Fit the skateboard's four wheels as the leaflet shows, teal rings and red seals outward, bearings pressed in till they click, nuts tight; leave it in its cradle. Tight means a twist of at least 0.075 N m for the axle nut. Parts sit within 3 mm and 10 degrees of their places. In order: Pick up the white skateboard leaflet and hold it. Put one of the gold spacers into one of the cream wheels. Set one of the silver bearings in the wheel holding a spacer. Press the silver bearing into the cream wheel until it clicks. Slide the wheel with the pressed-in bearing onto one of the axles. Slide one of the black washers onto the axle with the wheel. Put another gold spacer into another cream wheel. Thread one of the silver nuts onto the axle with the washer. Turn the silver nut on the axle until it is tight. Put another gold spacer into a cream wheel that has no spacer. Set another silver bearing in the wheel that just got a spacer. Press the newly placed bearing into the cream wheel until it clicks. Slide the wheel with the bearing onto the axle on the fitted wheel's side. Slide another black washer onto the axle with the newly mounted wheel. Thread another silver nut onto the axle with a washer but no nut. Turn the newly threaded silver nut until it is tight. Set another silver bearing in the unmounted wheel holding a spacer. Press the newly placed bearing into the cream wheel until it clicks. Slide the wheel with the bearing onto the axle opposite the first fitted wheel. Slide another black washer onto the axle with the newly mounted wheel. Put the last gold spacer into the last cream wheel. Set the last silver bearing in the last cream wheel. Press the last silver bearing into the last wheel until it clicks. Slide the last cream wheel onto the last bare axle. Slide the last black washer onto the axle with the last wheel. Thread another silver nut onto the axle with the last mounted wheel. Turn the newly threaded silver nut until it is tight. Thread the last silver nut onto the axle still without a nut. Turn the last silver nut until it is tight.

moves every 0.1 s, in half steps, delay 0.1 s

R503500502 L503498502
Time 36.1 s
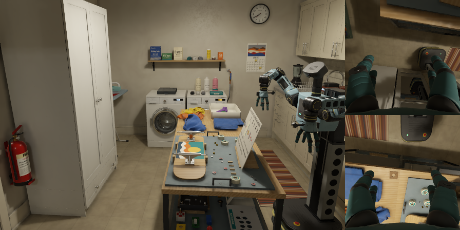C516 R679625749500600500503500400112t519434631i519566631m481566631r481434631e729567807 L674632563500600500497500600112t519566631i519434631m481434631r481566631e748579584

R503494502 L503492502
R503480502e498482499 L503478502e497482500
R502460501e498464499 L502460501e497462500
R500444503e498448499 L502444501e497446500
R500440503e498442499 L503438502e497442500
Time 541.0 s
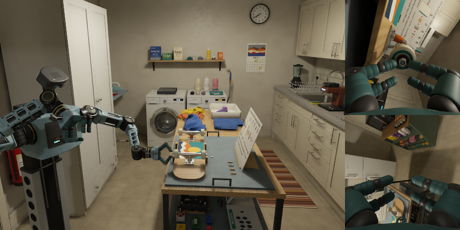C516 R412590485570561463433574495030t519477609i519523609m481523609r481477609e314591472 L499659601600500490505413549019t519517609i519483609m481483609r481517609e419633674

L500484520350500513500e484508518
L501488523350500513500
L500494524350500513500
L500498524350500513500
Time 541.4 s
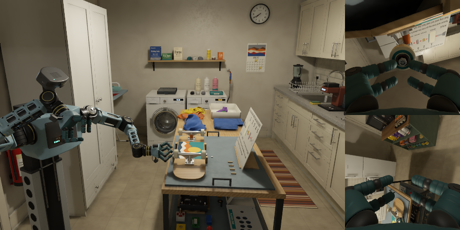C516 R412590485570561463433574495030t519477609i519523609m481523609r481477609e314591472 L499656605599500490510491599019t519517609i519483609m481483609r481517609e415636678

L500504524350500513500
L501508523350500513500
L500514520349500514500e480522508
L500516517349500514500e482522504
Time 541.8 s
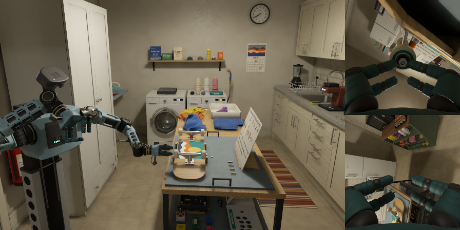C516 R412590485570561463433574495030t519477609i519523609m481523609r481477609e314591472 L500658608600500490507569572019t519517609i519483609m481483609r481517609e411639680

L499520512349500514500
L498522506350500513500
L499522502350500513500
L498522499359500511500e476542485
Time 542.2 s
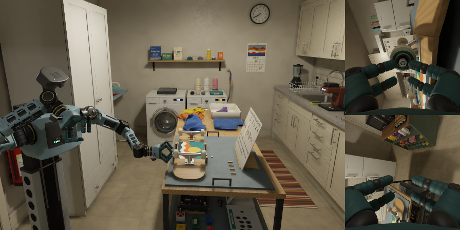C516 R412590485570561462433574495030t519477609i519523609m481523609r481477609e314591472 L500661610599500490499600495019t519517609i519483609m481483609r481517609e408645680

L497516500397500510500e484528488
L496508499
L497502500479500502500
hold
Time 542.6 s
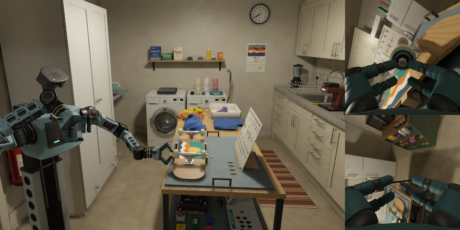C516 R412590485570561462433574495030t519477609i519523609m481523609r481477609e314591472 L500663609599500490495588452019t519517609i519483609m481483609r481517609e405648679

hold
hold
L497498500t500495500i500505500m500505500r500495500
hold
Lt500495500i500505500m500505500r500495500
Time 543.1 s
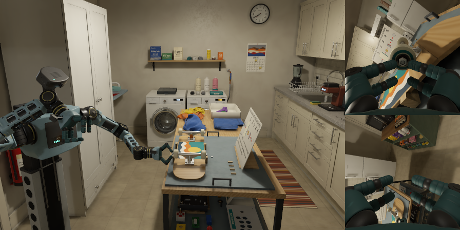C516 R412590485570561462433574495030t519477609i519523609m481523609r481477609e314591472 L500663609599500490495587452013t519514609i519485609m481486609r481515609e405648679

Lt500495500i500505500m500505500r500495500
Lt500495500i500505500m500505500r500495500
Lt500495500i500505500m500505500r500495500
Lt500501500i500500499m500505500r500495500
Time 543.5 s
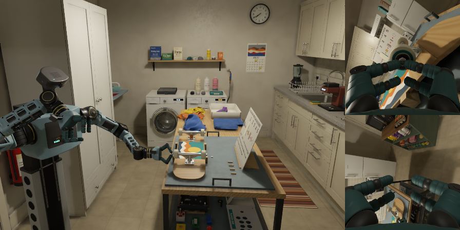C516 R412590485570561462433574495030t519477609i519523609m481523609r481477609e314591472 L499663609599500490495588452003t519509610i519490610m481491609r481509609e405648679

Lm500505500r500495500
Lt500497498i500503497m500502498r500498498
Lt500494496i500508495m500505495r500495495
Lt500491495i500512493m500508492r500492492
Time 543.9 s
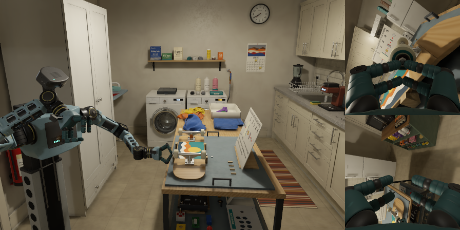C516 R412590485570561462433574495030t519477609i519523609m481523609r481477609e314591472 L499663609599500490495588452003t519509609i519490609m481494608r481506608e405648679

Li500512492m500509493r500491493
L499496502516500499500m500508494r500492494
L500492503542500496500t500492494
L500486503576500493500
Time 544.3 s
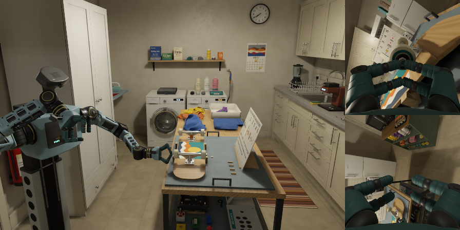C516 R412590485570561462433574495030t519477609i519523609m481523609r481477609e314591472 L499663609599500490495589455003t519509609i519490609m481495607r481505607e405648679

L500480503609500490500
L500476500630500488500e525464506
L500474497641500486500e528462503
L500476493645500486500e527464500
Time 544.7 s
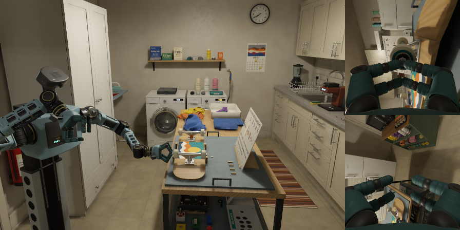C516 R412590485570561462433574495030t519477609i519523609m481523609r481477609e314591472 L499660610599500490502597523003t519509609i519490609m481495607r481505607e409642681

L499478487648500486500e525472493
L499480484648500486500e523478489
L498484482648500486500e522480486
L498490479647500485500e522484484
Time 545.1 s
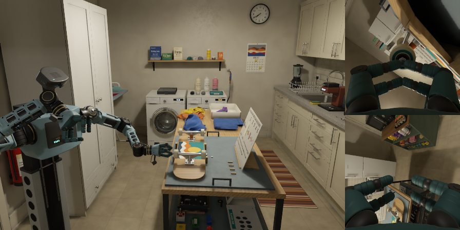C516 R412590485570561462433574495030t519477609i519523609m481523609r481477609e314591472 L499657608599501490509549587003t519509609i519490609m481495607r481505607e413638680

L499494477647500485500e524484480
L498500476647500485500
L499504477648500486500
L498508479647500488500
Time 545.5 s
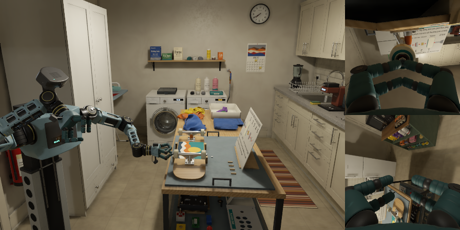C516 R412590485570561462433574495030t519477609i519523609m481523609r481477609e314591472 L499656604599500490510468594003t519509609i519490609m481495607r481505607e416635677

L498512482645500486500
L499516484645500486500
L498520489647500485500e518488478
L500522493648500486500e518482481
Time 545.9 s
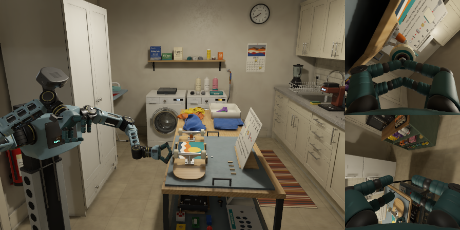C516 R412590485570561462433574495030t519477609i519523609m481523609r481477609e314591472 L499659601600500490505413550003t519509609i519490609m481495607r481505607e418634675

L501522498647500488500
L500522503647500488500
L501520508645500486500
L501518513645500486500
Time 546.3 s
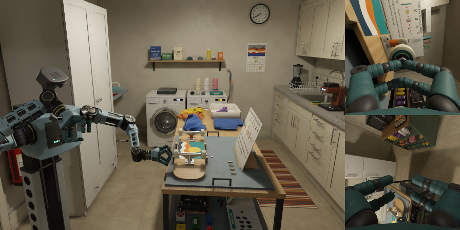C516 R412590485570561462433574495030t519477609i519523609m481523609r481477609e314591472 L499663601600500490496409460003t519509609i519490609m481495607r481505607e421631672

L503516517645500486500
L502512521647500488500
L501508523647500488500e509472501
L502504521621500489500
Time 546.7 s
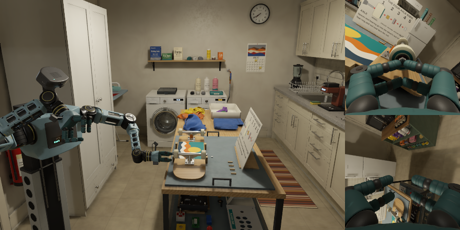C516 R412590485570561462433574495030t519477609i519523609m481523609r481477609e314591472 L499665604600500490491468406003t519509609i519490609m481495607r481505607e422628672

L501500513576500493500
L500500507536500499500
hold
hold
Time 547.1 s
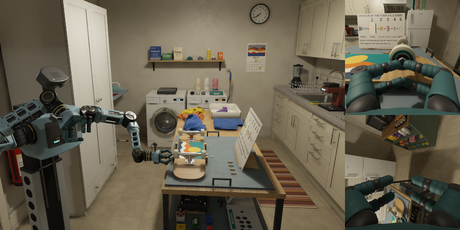C516 R412590485570561462433574495030t519477609i519523609m481523609r481477609e314591472 L499666605600500490490502401003t519509609i519490609m481495607r481505607e422626673

hold
hold
hold
L500498500498500499500t500493496i500510493m500506496r500494496
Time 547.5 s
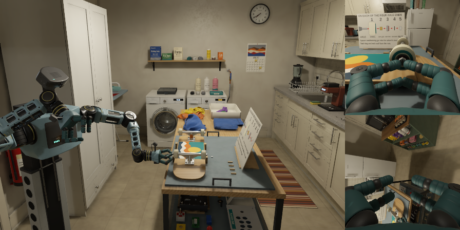C516 R412590484570561462433574495030t519477609i519523609m481523609r481477609e314591472 L499666605600500490490502401003t519509609i519490609m481495607r481505607e422626673

L500498500496500499500t500497498i500504497m500502498r500498498
L501498498487500501500t500501500i500499500m500499500r500501500
L500498497470500503500t500503500i500497500m500497500r500503500
L500496490434500506500t500506500i500494500m500495500r500505500
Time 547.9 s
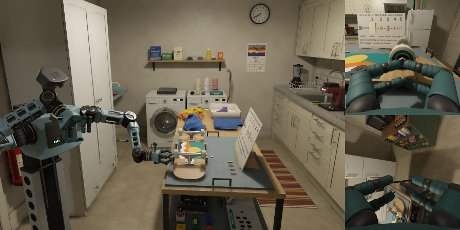C516 R412590485570561462433574495030t519477609i519523609m481523609r481477609e314591472 L499666605600500490490498401004t519510609i519490609m481493608r481507608e422626673

L497494483394500510500t500509500i500491500m500491500r500509500
L497490480366500512500i500494500m500491501r500508501
L496486482353500512500t500503500i500497500r500507501
L496480485350500513500e494518498
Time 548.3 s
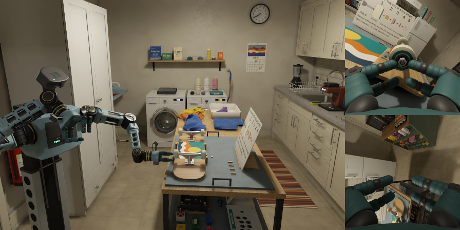C516 R412590485570561462433574495030t519477609i519523609m481523609r481477609e314591472 L499665602600500490493436424020t519518609i519482609m481484608r481515608e421630672

L497478488350500513500m500498501r500502501e494514501
L497476493350500513500
L498476499350500513500
L499474504350500513500
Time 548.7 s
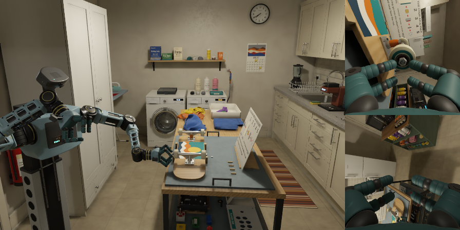C516 R412590484570561462433574495030t519477609i519523609m481523609r481477609e314591472 L499661601600500490500400498019t519518609i519482609m481483609r481517609e420632673

L499474509350500513500
L499478512350500513500
L498480516350500513500e486510517
L500484520349500514500e486508517
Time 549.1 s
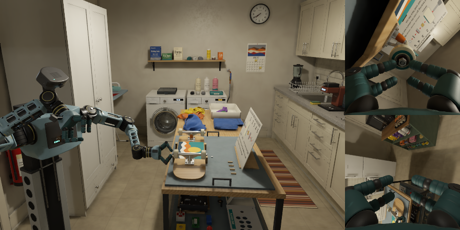C516 R412590485570561463433574495030t519477609i519523609m481523609r481477609e314591472 L499657602600500490507433574019t519518609i519482609m481483609r481517609e417635676

L501488523349500514500e484508518
L502494524350500513500e481514516
L500500524350500513500e479516515
L500504524350500513500e481516513
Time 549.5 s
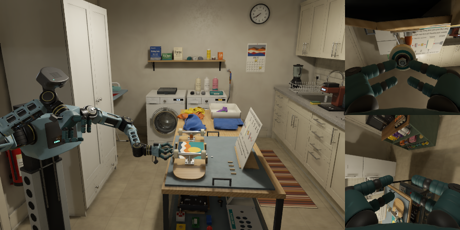C516 R412590485570561463433574495030t519477609i519523609m481523609r481477609e314591472 L500656606600500490510512599019t519518609i519482609m481483609r481517609e414636679

L499508522350500513500
L500512520350500513500
L500516517350500513500
L499520512350500513500
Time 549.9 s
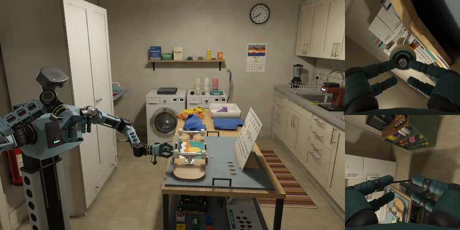C516 R412590485570561463433574495030t519477609i519523609m481523609r481477609e314591472 L500658609599500490505583556019t519518609i519482609m481483609r481517609e411640681

L498522506349500514500e477536494
L499524502349500514500e478538489
L498522499357500513500e478538486
L498516499397500510500e484530488
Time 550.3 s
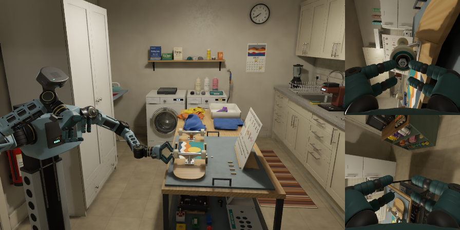C516 R412590485570561463433574495030t519477609i519523609m481523609r481477609e314591472 L500662609599501490497597475019t519518609i519482609m481483609r481517609e407646680

L497506500443498503500
L497500500
hold
hold
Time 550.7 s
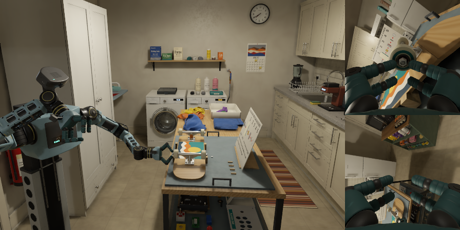C516 R412590485570561462433574495030t519477609i519523609m481523609r481477609e314591472 L500663609600500490495588452019t519518609i519482609m481483609r481517609e406648679

hold
Lt500495500i500505500m500505500r500495500
hold
Lt500495500i500505500m500505500r500495500
Lt500495500i500505500m500505500r500495500
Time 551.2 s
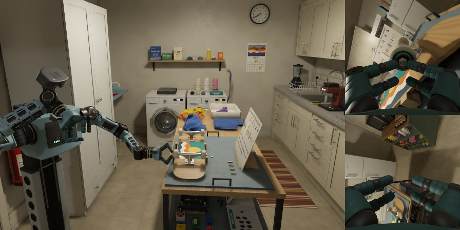C516 R412590485570561462433574495030t519477609i519523609m481523609r481477609e314591472 L500663609600500490495588452011t519513609i519487609m481487609r481513609e406648679

Lt500495500i500505500m500505500r500495500
Lt500500499i500505500m500505500r500495500
Lt500501500i500500499m500505500r500495500
Li500499500m500505500r500495500
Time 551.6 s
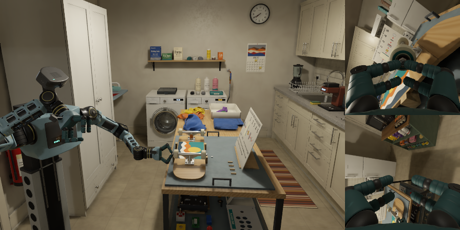C516 R412590485570561462433574495030t519477609i519523609m481523609r481477609e314591472 L500663609600500490495588452005t519511609i519491609m481492609r481508609e406648679

Lt500498499i500503498m500502498r500498498
Lt500496498i500505497m500502497r500498497
L499498502514500498500m500502497r500498497
L500494503541500498500
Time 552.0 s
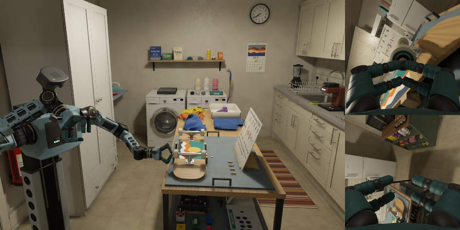C516 R412590485570561462433574495030t519477609i519523609m481523609r481477609e314591472 L500663609600500490496588453004t519510608i519491608m481493608r481506608e406648679

L499488504576500493500m500503498r500497498
L500482503607500491500t500496498i500506496r500496497
L500478500630500488500m500504497e524462508
L500476497641500489500e525460506
